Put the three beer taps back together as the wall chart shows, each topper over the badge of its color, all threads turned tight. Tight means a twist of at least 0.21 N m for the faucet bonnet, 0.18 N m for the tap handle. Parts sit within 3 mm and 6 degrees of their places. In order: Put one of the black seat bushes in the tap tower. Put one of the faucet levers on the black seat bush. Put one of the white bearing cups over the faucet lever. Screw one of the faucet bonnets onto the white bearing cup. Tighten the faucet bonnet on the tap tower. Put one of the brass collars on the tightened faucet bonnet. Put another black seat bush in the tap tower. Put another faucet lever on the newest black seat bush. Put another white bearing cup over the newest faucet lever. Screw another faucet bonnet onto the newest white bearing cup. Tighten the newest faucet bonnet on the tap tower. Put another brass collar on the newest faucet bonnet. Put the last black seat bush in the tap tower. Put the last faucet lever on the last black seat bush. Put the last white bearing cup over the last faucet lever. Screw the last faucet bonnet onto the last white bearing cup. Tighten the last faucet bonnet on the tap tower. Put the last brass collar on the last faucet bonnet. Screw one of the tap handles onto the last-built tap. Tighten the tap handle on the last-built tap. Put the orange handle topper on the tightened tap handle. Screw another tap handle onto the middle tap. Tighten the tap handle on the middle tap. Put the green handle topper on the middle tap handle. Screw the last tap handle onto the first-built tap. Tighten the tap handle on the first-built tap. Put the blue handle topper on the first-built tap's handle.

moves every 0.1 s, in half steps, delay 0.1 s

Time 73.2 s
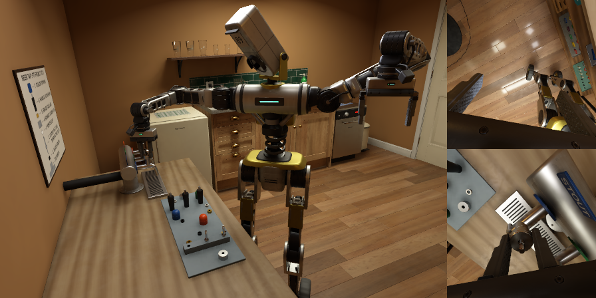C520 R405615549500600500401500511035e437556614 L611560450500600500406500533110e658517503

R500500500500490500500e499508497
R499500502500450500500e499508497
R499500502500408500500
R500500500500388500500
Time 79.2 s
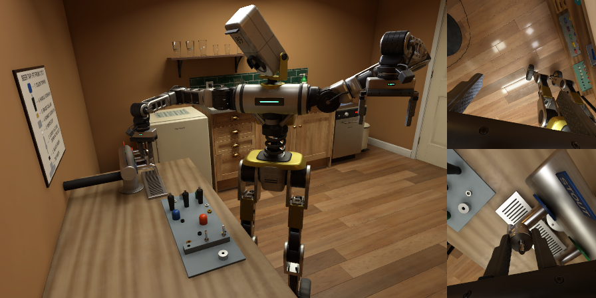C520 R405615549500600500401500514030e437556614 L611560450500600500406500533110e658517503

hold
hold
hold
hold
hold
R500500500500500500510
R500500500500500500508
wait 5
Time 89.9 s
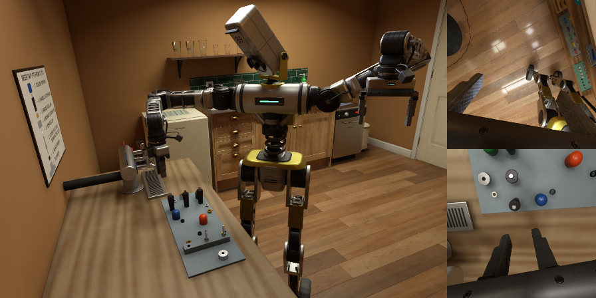C520 R435620499500600501561500421031e420557565 L611560450500600500406500533110e659517503

R552558408500440500500e510516390
R553558406497440501500e520520392
R552560408498438499500
R552560409498438499500
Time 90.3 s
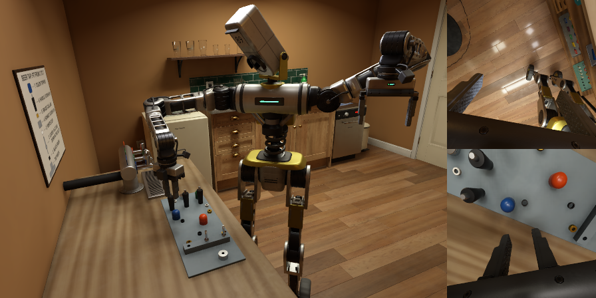C520 R447633478500600501590500457031e424562541 L611560450500600500406500533110e659517503

R552560409498440499500
R546556416497440501500
R539548428497440501500
R526532450500438500500
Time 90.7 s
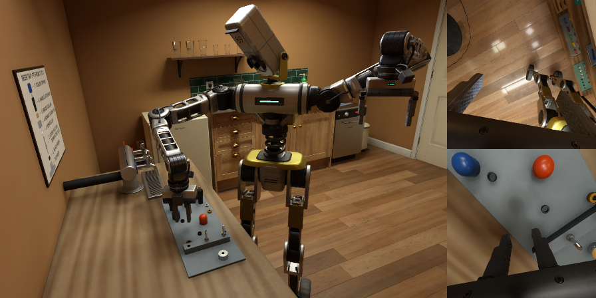C520 R458646459500600500600500503031e436569521 L611560450500600500406500533110e659517503

R514518471500442500500
R504508486498466499500
hold
R500500500
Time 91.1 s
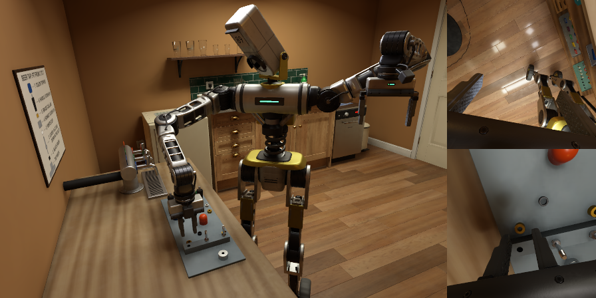C520 R461650454500600501593500536031e439571518 L611560450500600500406500533110e659517503

R500500500
R498504499
R498520499
R498538499
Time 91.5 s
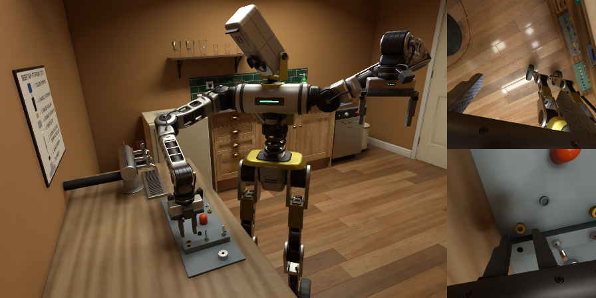C520 R461652453500600500594500535031e440572517 L611560450500600500406500533110e659517503

R498544499
R498538499499500502500
R498522499
hold
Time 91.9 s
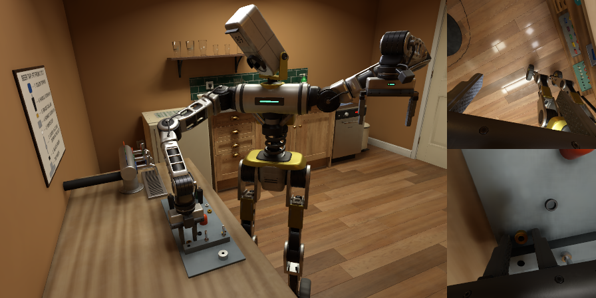C520 R461660453500600500593500536031e442576517 L611560450500600500406500533110e659517503

hold
hold
R500500500500500500469
hold
R499500502
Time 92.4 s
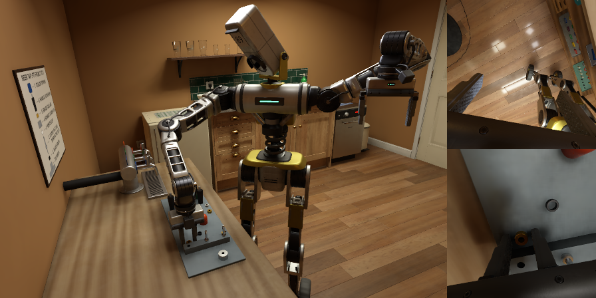C520 R461660453500600500593500536018e442576516 L611560450500600500406500533110e659517503

hold
hold
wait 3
R497488505500488500500
R491474515500474500500
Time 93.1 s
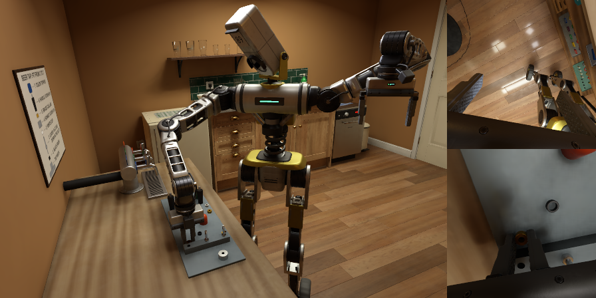C520 R460660453500600500593500536018e442576517 L611560450500600500406500533110e659517503

R476458542500468500500
R462448566501468498500
R452440583501470498500
R448436592501470498500
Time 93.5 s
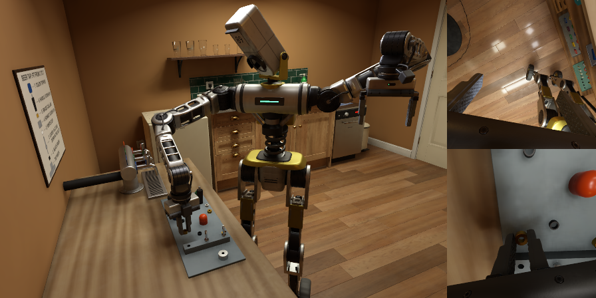C520 R454649464500600500582500558018e429567531 L611560450500600500406500533110e659517503

R446436596502468501500
R444436595502468501500
R443436597503468499500
R445438598501470498500
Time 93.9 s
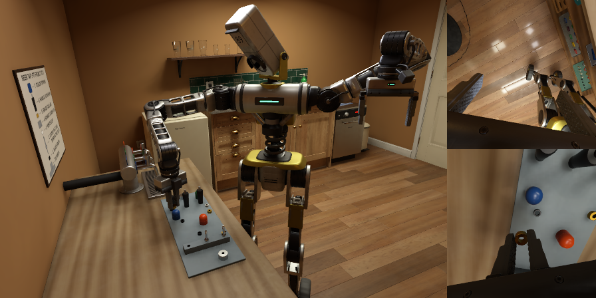C520 R442635485499600499566501575018e420559555 L611560450500600500406500533110e659517503

R445438598500470500500
R443438597502468501500
R443438597503468499500
R443438597503468499500
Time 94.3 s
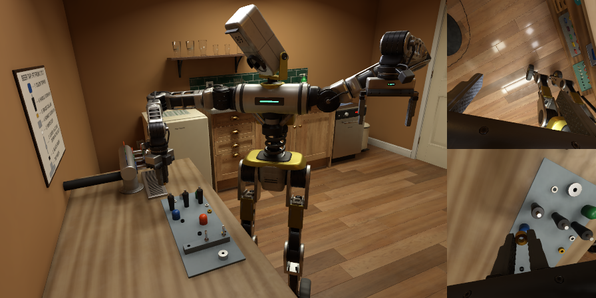C520 R429622506500600499546501589018e421555581 L611560450500600500406500533110e659517503

R443440597502468501500
R443440597500470500500e540504594
R442438599501470498500e543512582
R443440597502468501500e540514570
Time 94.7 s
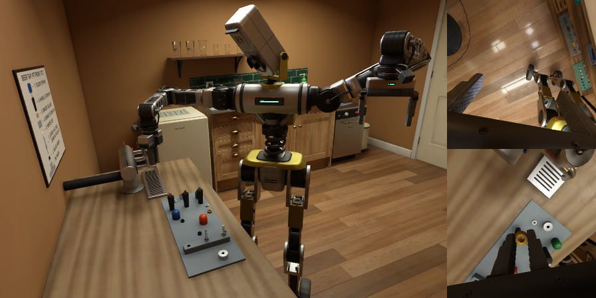C520 R417608528500600499524501597018e429556602 L611560450500600500406500533110e658517503

R447446588502468501500
R454452578502470501500
R467466555502470501500
R480480533502470501500
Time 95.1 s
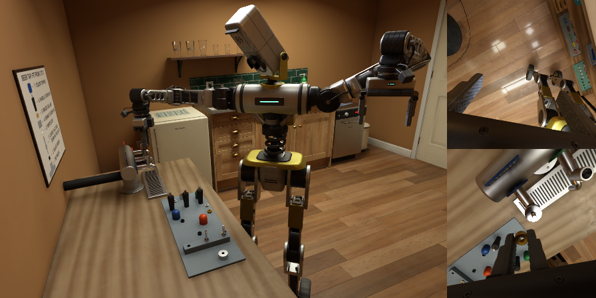C520 R406597546500600499500501600018e436557611 L611560450500600500406500533110e658517503

R491490514500482500500
R496496503500494500500
hold
hold
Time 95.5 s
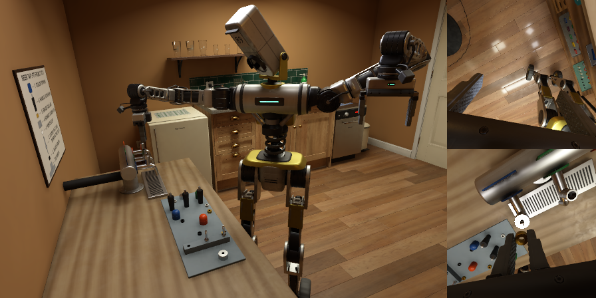C520 R404595549500600500488500599018e436557612 L611560450500600500406500533110e658517503

R500516500
R500530500
R502538501
R502540501
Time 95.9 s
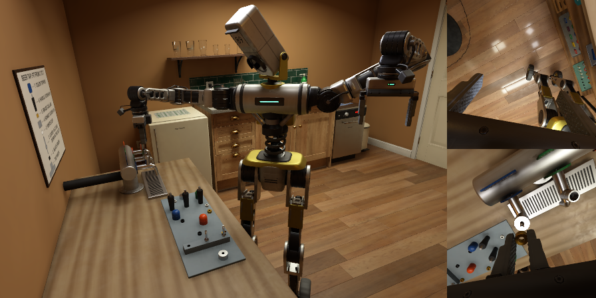C520 R405599549500600500488500599018e437557613 L611560450500600500406500533110e658517503

R501536503
R500528500
R500516500
hold
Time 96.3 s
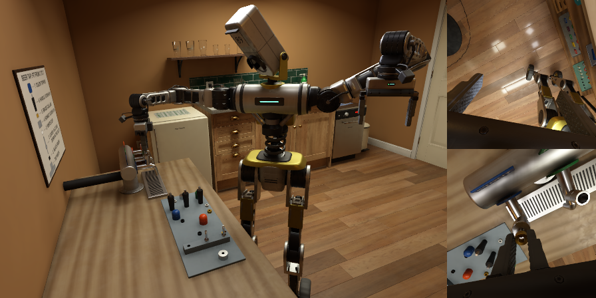C520 R405606549500600500488500599018e437556614 L611560450500600500406500533110e658517503

hold
hold
R500508500
R501518498
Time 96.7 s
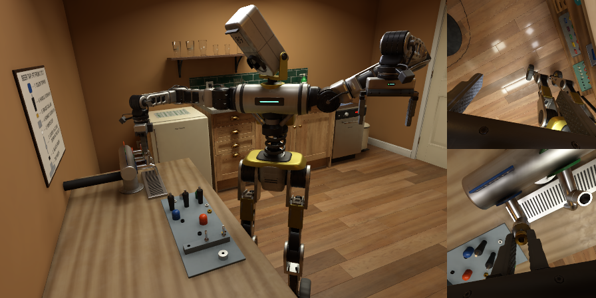C520 R405607549500600500488500599018e438556614 L611560450500600500406500533110e658517503

R500520500
R500516500
R500510500
hold
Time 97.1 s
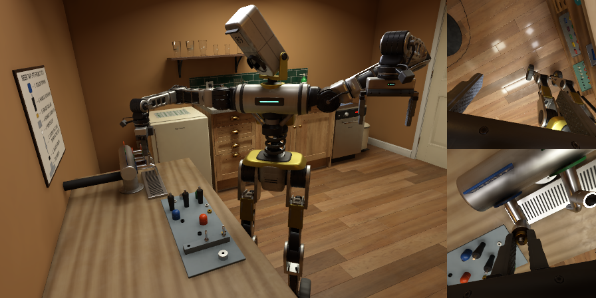C520 R405611549500600500488500599018e438556614 L611560450500600500406500533110e658517503

hold
R500500500501500498510
hold
R500500500500500500500
hold
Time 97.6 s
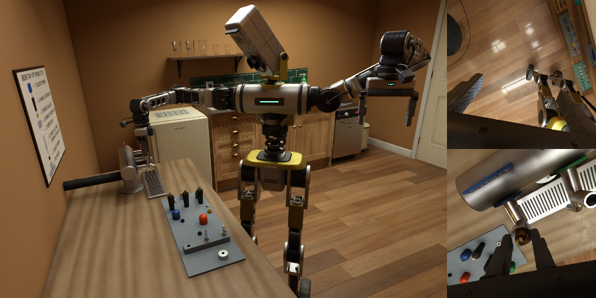C520 R405611549500600500488500599028e437556614 L611560450500600500406500533110e658517503

hold
hold
R500486500
R502468496
R512448484500496500500
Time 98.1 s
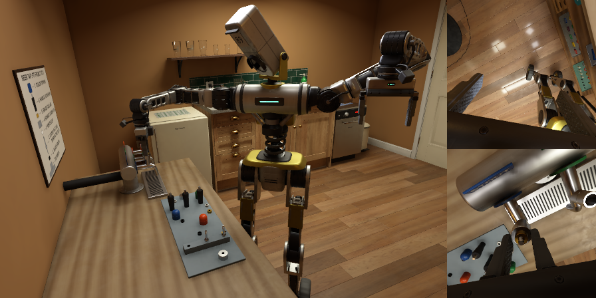C520 R405608549500600500489500599028e437556614 L611560450500600500406500533110e658517503

R526442464500490500500e481504475
R548472436500488500500e471504462
R565512413500488500500
R571536405500488500500
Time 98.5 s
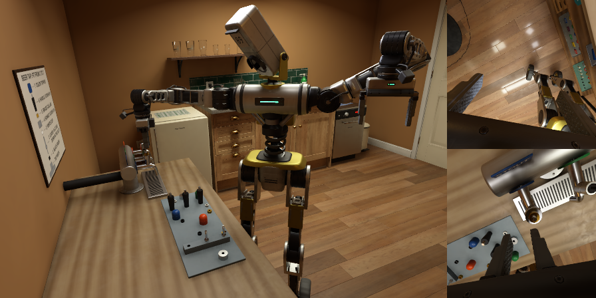C520 R413600539500600500482500598028e431556606 L611560450500600500406500533110e658517503

R570548407500488500500
R569554409501488498500
R567558410498488499500
R567560410498488499500
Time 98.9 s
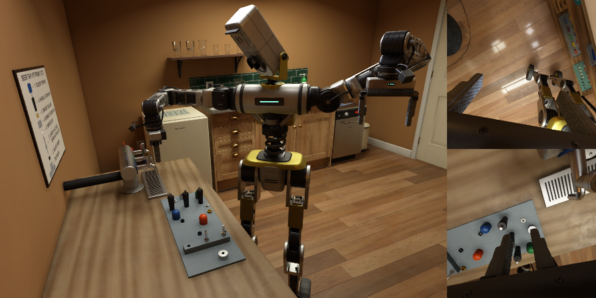C520 R428611518500600501473499596028e423554587 L611560450500600500406500533110e658517503

R568560413498488499500
R565562413500488500500e484510389
R565564413500488500500
R564562411498488499500
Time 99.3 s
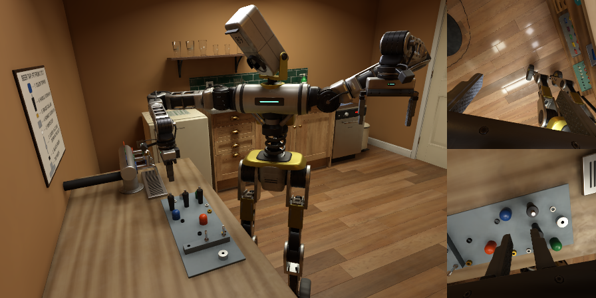C520 R442623501500600501465499594028e420556569 L611560450500600500406500533110e658517503

R563564413498488499500
R562564414497488501500
R563564417497488501500
R559560422500488500500
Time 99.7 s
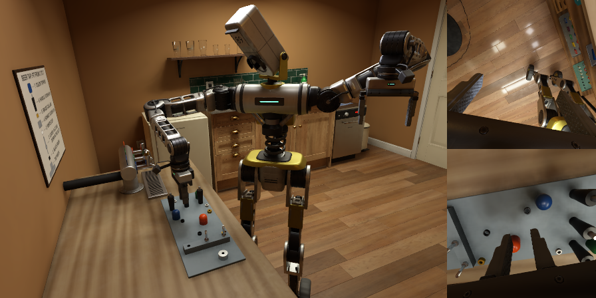C520 R458639480500600500455500589028e426565537 L611560450500600500406500533110e658517503

R550552431500488500500e545528419
R534538452498488499500e535518446
R518522471498490499500
R508510488498494499500
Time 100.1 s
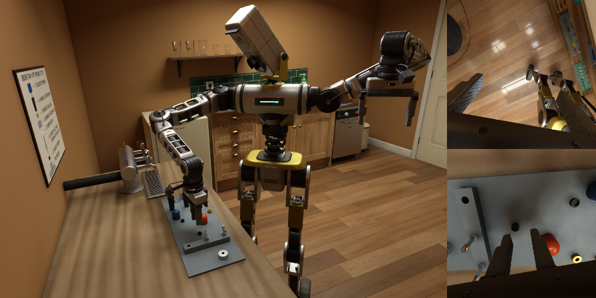C520 R468649467500600501447499585028e434569524 L611560450500600500406500533110e658517503

R502502496
hold
hold
R500518500
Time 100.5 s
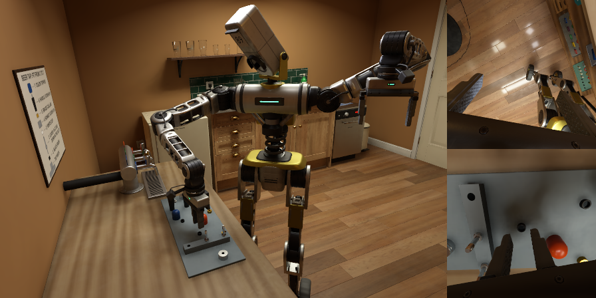C520 R468650466501600500446500584028e434570524 L611560450500600500406500533110e658517503

R500538500
R500544500
R499536497499498502500
R500522500
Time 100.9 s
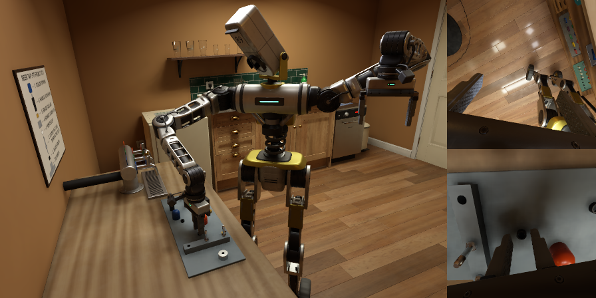C520 R468658466500600500446500584028e435573523 L611560450500600500406500533110e658517503

R500506500500500500500
hold
hold
R500500500500500500483
